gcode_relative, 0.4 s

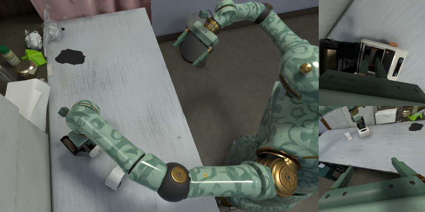R 623 -55 139, 35 79 -51, 91 -40 0, 110. L 766 403 51, 17 7 -98, -22 -97 -11, 17. Camera 449 496 770, 21 -41 -89, -87 -49 2

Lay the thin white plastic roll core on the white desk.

T1 G91 G1 X0.0 Y0.1 Z0.0
T2 G91 G1 X1.9 Y0.3 Z-8.4 A-1.8 B1.0 C0.5 S17.0
